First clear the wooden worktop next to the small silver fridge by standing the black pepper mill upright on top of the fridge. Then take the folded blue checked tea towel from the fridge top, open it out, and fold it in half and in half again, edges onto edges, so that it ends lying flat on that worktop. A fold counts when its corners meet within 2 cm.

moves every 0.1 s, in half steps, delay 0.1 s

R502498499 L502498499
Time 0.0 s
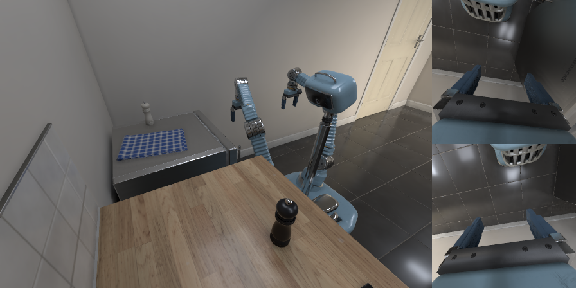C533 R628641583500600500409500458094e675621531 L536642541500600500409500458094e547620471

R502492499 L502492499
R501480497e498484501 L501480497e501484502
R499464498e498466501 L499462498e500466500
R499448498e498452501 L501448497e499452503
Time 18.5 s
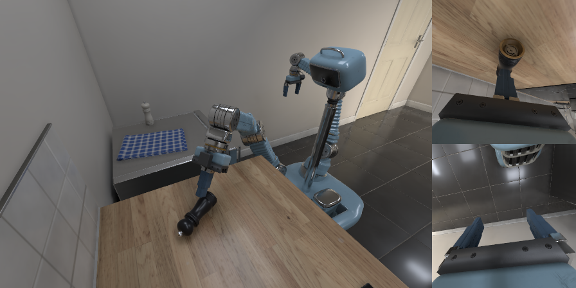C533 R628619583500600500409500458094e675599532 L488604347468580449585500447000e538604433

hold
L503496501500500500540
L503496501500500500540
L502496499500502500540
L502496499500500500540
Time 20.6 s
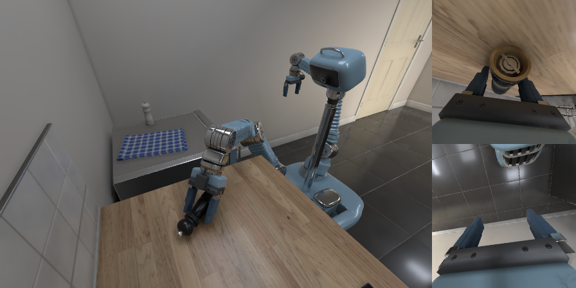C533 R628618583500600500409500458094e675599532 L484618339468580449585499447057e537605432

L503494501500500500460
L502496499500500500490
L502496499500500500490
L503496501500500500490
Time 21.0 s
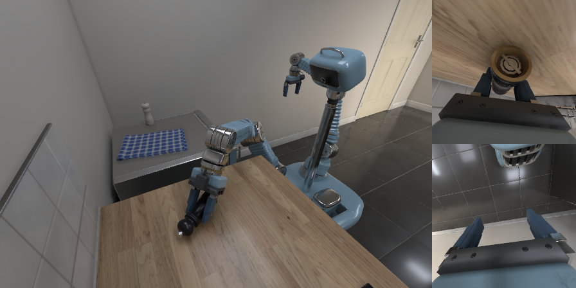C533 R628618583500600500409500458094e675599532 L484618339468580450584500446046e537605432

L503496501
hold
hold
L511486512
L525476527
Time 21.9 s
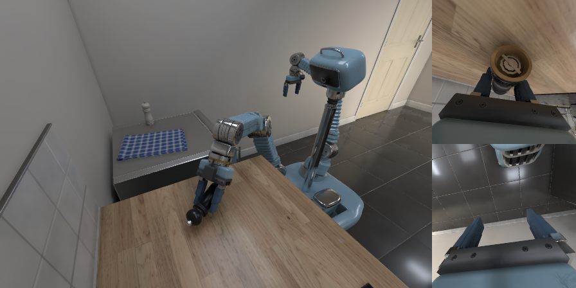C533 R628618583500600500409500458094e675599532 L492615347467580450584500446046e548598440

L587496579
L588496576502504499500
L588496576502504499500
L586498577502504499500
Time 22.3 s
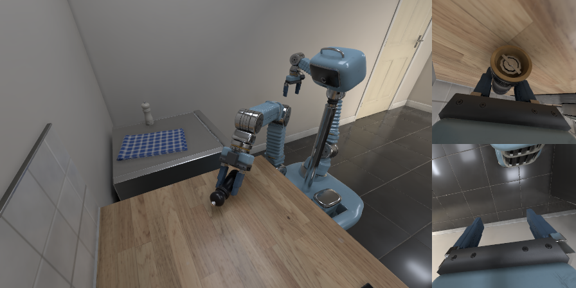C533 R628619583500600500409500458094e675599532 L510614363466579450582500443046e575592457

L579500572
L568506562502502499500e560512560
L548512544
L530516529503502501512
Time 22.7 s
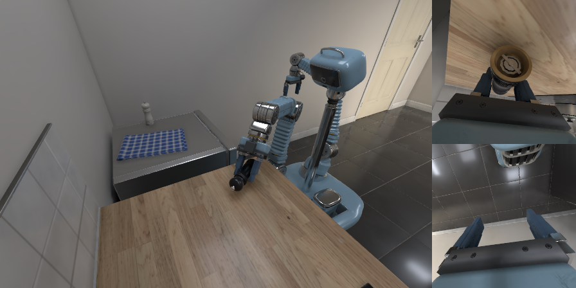C533 R628619583500600500409500458094e675599532 L523615376465579450581500442046e587594467

L512510514
L505504504502500499500
hold
hold
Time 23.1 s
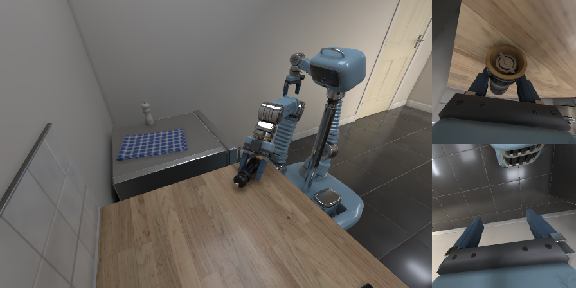C533 R628619583500600500409500458094e675599532 L527617380464580451581500441058e591595471

L500498496505500497500
L498496492512500493500
L493498488520500486500
L491500484527500482500
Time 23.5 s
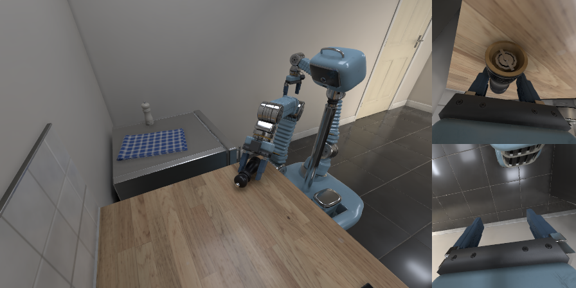C533 R628619583500600500409500458094e675599532 L527617379467582454581500442058e589594469

L489504481529500478500
L489504481531500477500
L488506479533500476500
L489504481533500476500
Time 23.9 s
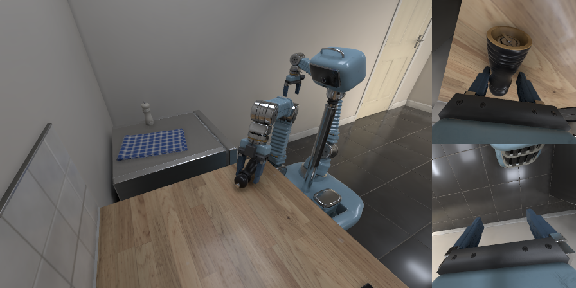C533 R628619583500600500409500458094e675599532 L525618376478593470581500441058e577593457

L490506483531500477500
L490504487527500479500
L495504491522500483500
L497502495516500488500
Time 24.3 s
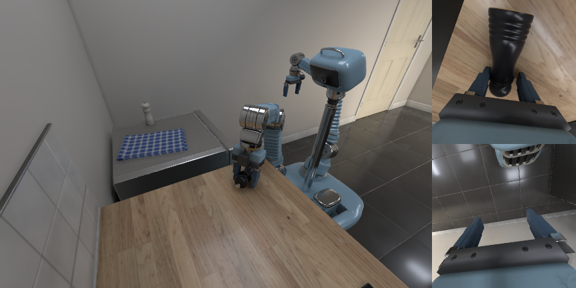C533 R628619583500600500409500458094e675599532 L523619373492599490581500441058e559595444

hold
hold
hold
L502498499500500500460
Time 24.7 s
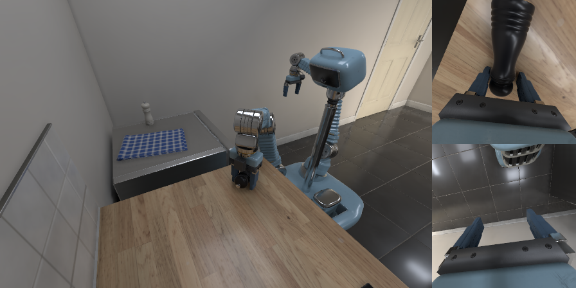C533 R628618583500600500409500458094e675599532 L522619373498600497581500441058e551598439

L502498499500500500460
L502498499500500500460
L502500499500500500490
L502500499500500500490
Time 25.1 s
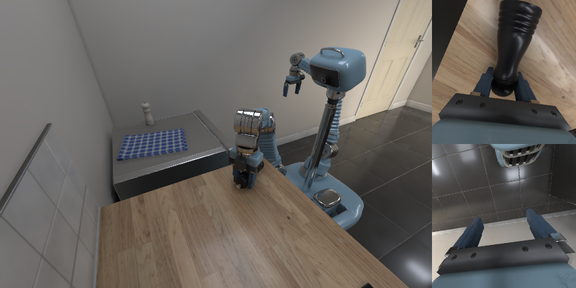C533 R628619583500600500409500458094e675599532 L522619373498600497581500441046e551598439

L502500499500500500490
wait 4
L496484493495500503500
L489468485487500510500
L473452481480504516500
L456444479474508522500
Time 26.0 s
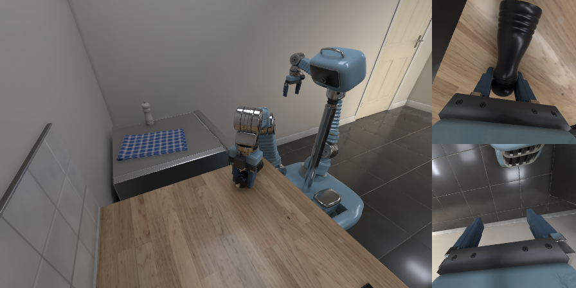C533 R628618583500600500409500458094e675599532 L521617372496600494581500441046e550598439

L440444480470512524500
L431444480469516527500
L427448482470516529500
L425448490472518528500
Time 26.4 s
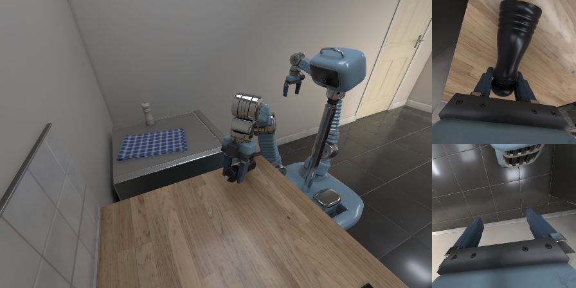C533 R628619583500600500409500458094e675599532 L510607368480595477577501436046e551598440

L422454508473518529500
L416458530473520529500
L413466557479522531500e562480543
L409472578480524530500
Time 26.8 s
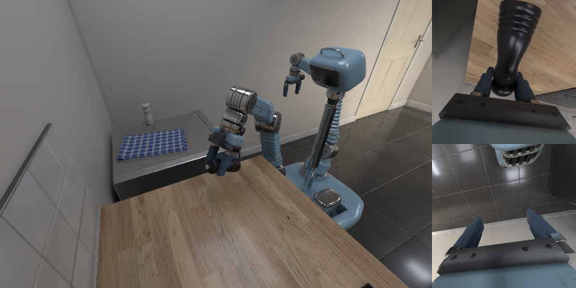C533 R628618583500600500409500458094e675599532 L495599369459584464568502427046e557595443

L407478591483524531500
L408480597483524531500
L408480597485524530500
L411480598485526530500
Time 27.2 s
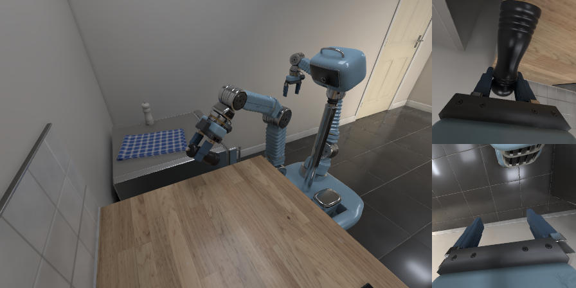C533 R628619583500600500409500458094e675599531 L477595385439569462556504417046e568593450

L414480598487526529500
L418482603487526529500
L423484607487526529500
L430486610488526528500
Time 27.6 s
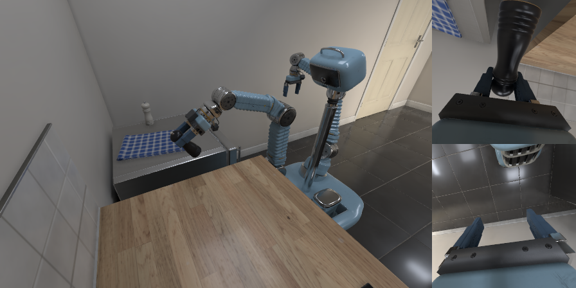C533 R628619583500600500409500458094e675599531 L460592404421552467541505409046e573592453

L436488618490526527500e509500516
L443490621492526526500e506500515
L453494622493528525500e509500511
L459498625494528522500e507500505
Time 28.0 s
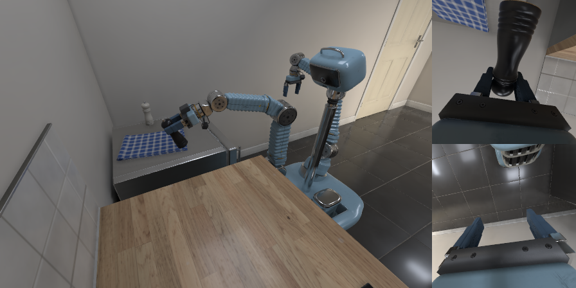C533 R628619583500600500409500458094e675599532 L447590425409535478525504403046e574592456

L467500627496528521500
L475502632498528520500
L484504632499528519500
L489506633498528517500
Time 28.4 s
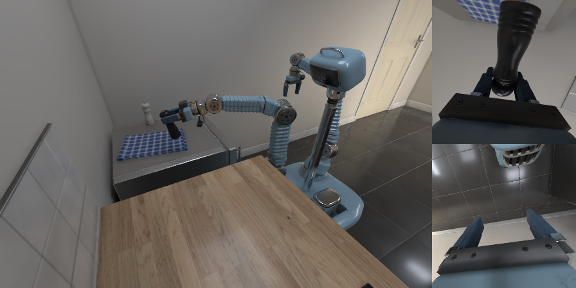C533 R628619583500600500409500458094e675599531 L439590450402521494507503400046e575592457

L493508631500528516500
L493508631500528516500
L495508630502528515500
L496508632502526515500
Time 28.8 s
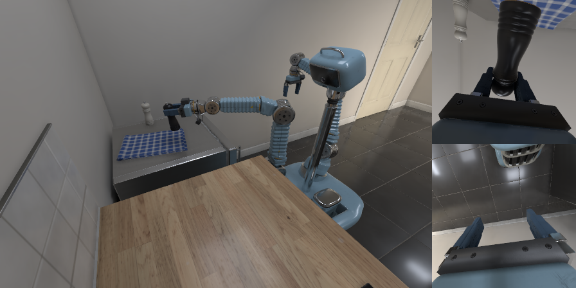C533 R628619583500600500409500458094e675599531 L437592475401510512488503401046e574592458

L499510630502526515500
L502512631501526513500
L508514629500528512500
L511516627501526509500
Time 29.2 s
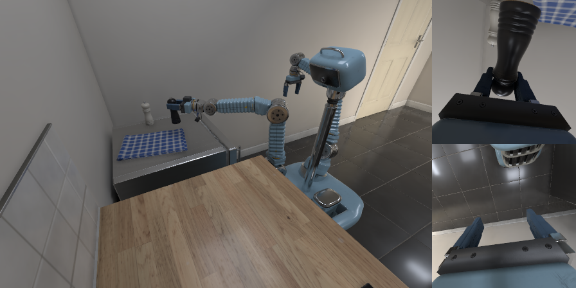C533 R628619583500600500409500458094e675599531 L436595501404501529471502404046e570592461

L519520628501526506500
L524522625500526504500
L530524619499524503500
L531522609501522502500
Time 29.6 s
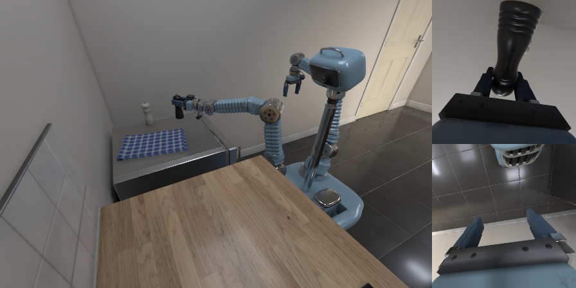C533 R628619583500600500409500458094e675599531 L439599525410496544456500410046e563593463

L525518587500518500500
L519512561500512500500
L511506531
L506500510500504500500
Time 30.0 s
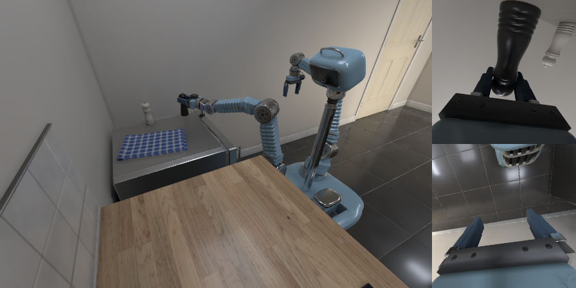C533 R628619583500600500409500458094e675599531 L444603543416495554446500416046e558594466

hold
L501496497
hold
hold
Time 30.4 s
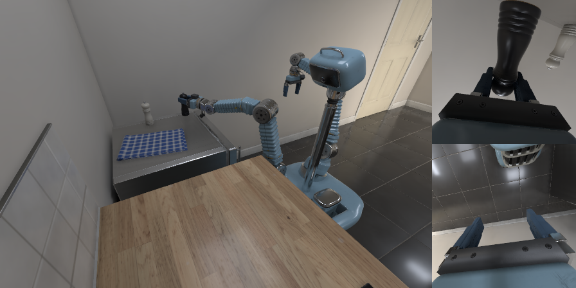C533 R628618583500600500409500458094e675599531 L444603544417495556444500417046e558594465

L501504497
L501512497
L501518497
L503518498
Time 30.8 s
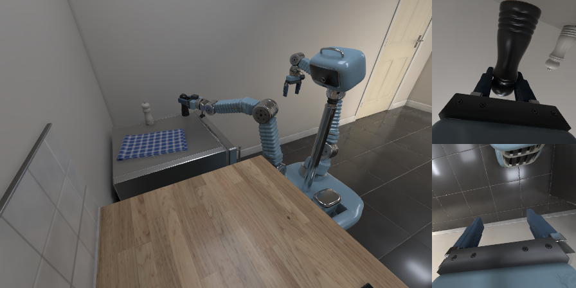C533 R628619583500600500409500458094e675599531 L444605545417495556444500417046e557594466

L503516498
L502514499
hold
hold
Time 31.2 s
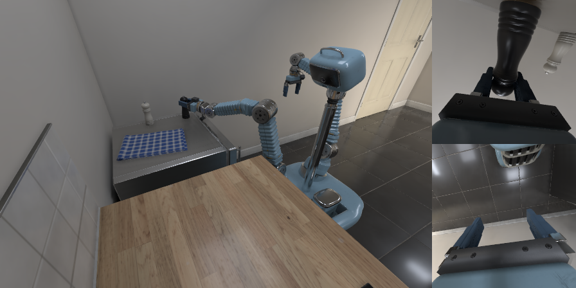C533 R628619583500600500409500458094e675599531 L444609545417495556444500417046e556594465

hold
L503498498500500500538
hold
hold
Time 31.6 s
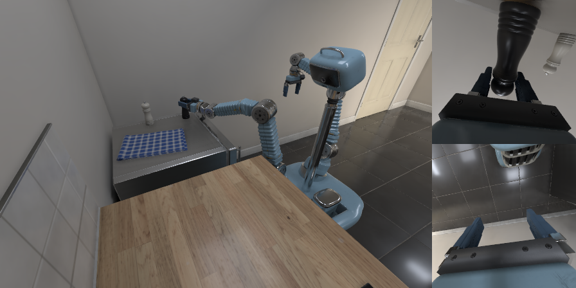C533 R628619583500600500409500458094e675599531 L444609545417495556444500417058e556594466

hold
hold
hold
L509492492
L525486483
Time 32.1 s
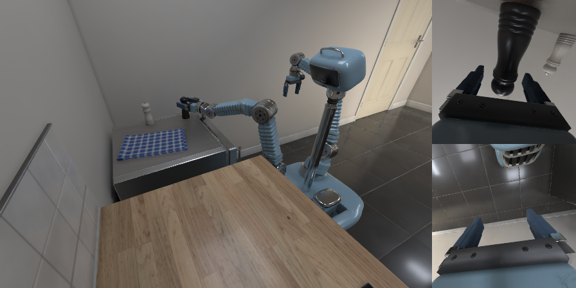C533 R628619583500600500409500458094e675599531 L444609545417495556444500417084e556594466

L547474470
L567464456
L570460453
L557466458
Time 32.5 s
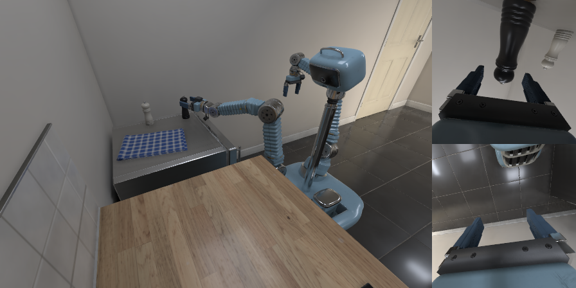C533 R628619583500600500409500458094e675599531 L452606540417496556444500417084e565593462

L535478473
hold
hold
hold
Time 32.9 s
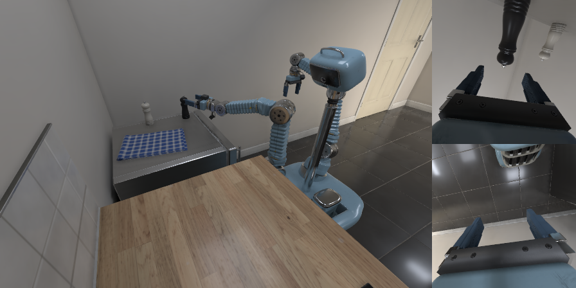C533 R628619583500600500409500458094e675599531 L460601534417495556444500417084e575592458

L501496497
hold
L502496496500498500496
L507492489498498497500
L515484478495496491486
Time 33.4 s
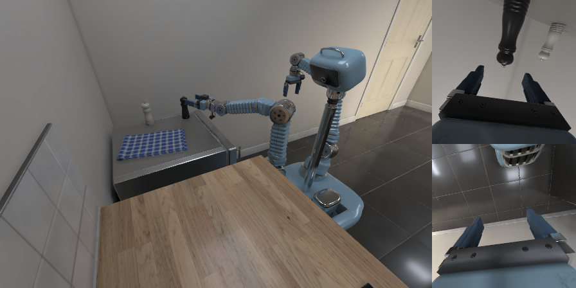C533 R628619583500600500409500458094e675599531 L460601534417496556444500417083e575592458

L524472461491494484500
L530466448488490479491
L531464443487488478500
L531464445488488479496
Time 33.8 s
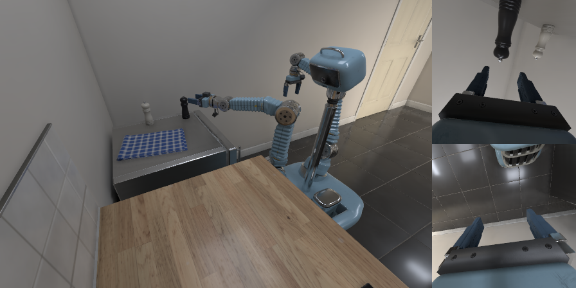C533 R628619583500600500409500458094e675599531 L464598528415506552448501415060e582593455

L525472455490492483500
L519480468493494488500
L508488482
hold
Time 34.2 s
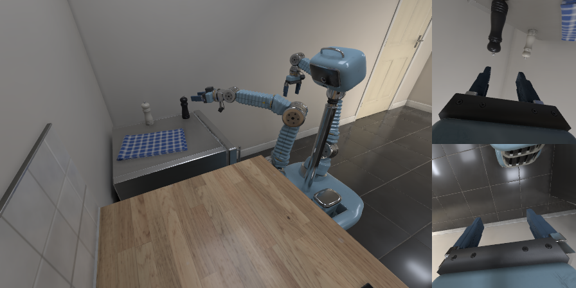C533 R628619583500600500409500458094e675599531 L469593519414519546453501412056e588594453

L501498497499500498500
hold
hold
hold
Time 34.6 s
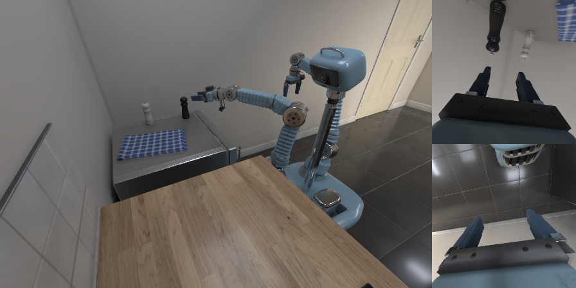C533 R628619583500600500409500458094e675599531 L469592518414521546453500412056e588594453

hold
L499496498
L498498497
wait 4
L499496494503498498500
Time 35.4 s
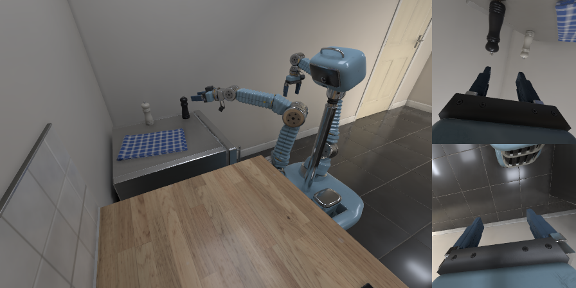C533 R628619583500600500409500458094e675599531 L469592518414521546453500412056e588594453

L489494481512496489500
L478496462525492476500e474498478
L464500442538486462500e458498467
L454506425549480449500e447498464
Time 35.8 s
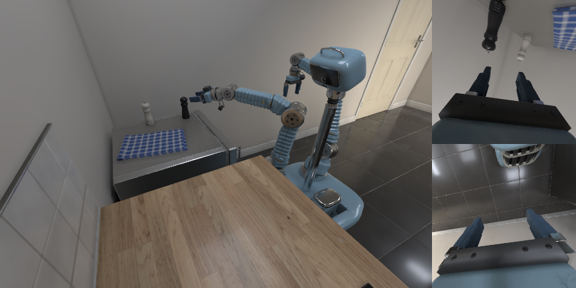C533 R628619583500600500409500458094e675599531 L466592514414525545457515411056e586593451

L444518412558472436500e433500465
L441532407565466425500e422502464
L441550407566460415500e411506470
L447562413563454410500e403510480
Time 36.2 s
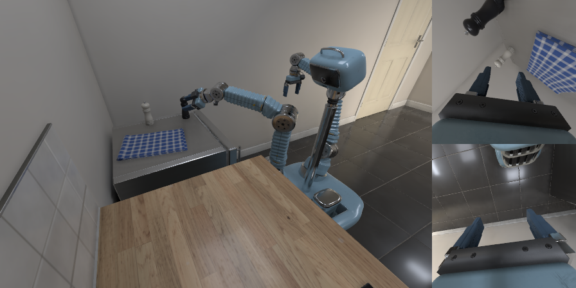C533 R628619583500600500409500458094e675599531 L455597497422545543492561421056e574594444

L457572421559446406500e400516491
L468576433552440405500e400518503
L483574447543436406500e405520516
L500564463531436413500e414520527
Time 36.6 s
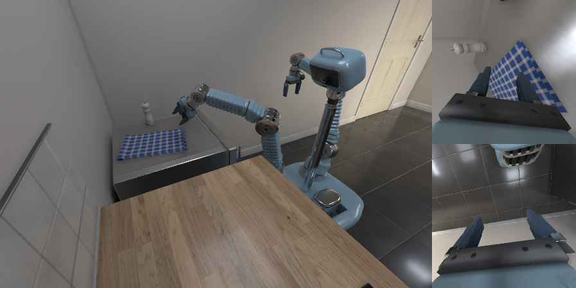C533 R628619583500600500409500458094e675599532 L447611483444572541558569457056e555596441

L514552476519438422500e423520535
L524538486510440429500
L528524493503446441500
L530512499498452453500
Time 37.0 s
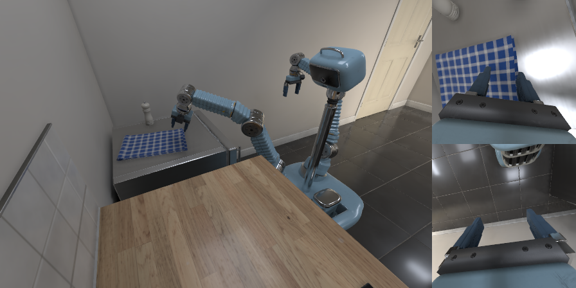C533 R628619583500600500409500458094e675599531 L449621479471590533595532497056e540600447

L527504503495460464500e470512536
L524498505495472475500e480508530
L516496504496484486500e490504522
hold
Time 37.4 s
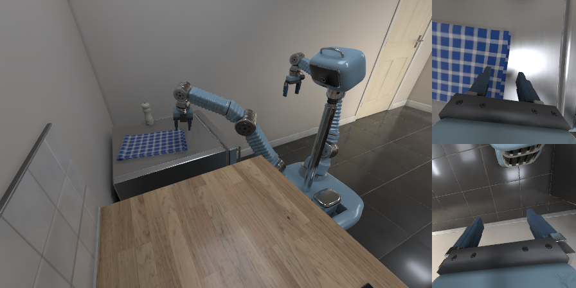C533 R628619583500600500409500458094e675598531 L454622479485595525597510520056e534602454

hold
hold
L495510499500498500500
L486526496497496499503
L478544494496496498500
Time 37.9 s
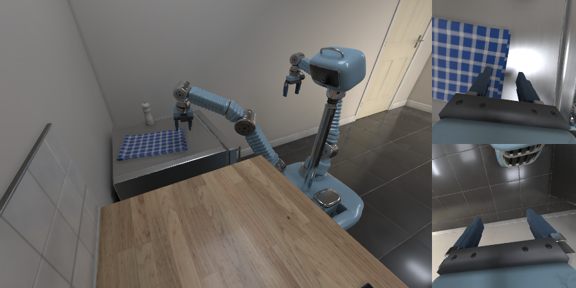C533 R628618583500600500409500458094e675599531 L454623479485596525597509522056e533602455

L477552492495496499500
L484548493497496499500
L494534497498498501480
L491516496
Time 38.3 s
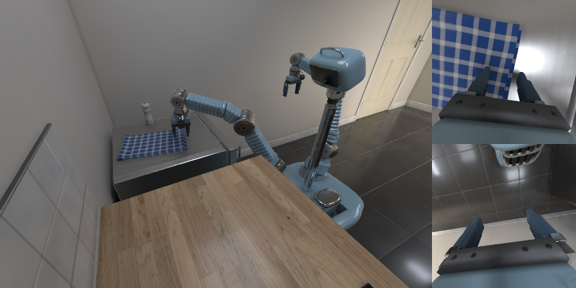C533 R628619583500600500409500458094e675599531 L449633478486597522597508525059e532603455

L484506496498500501469
L473506493
L471506494501500502490
L473508493500500500490
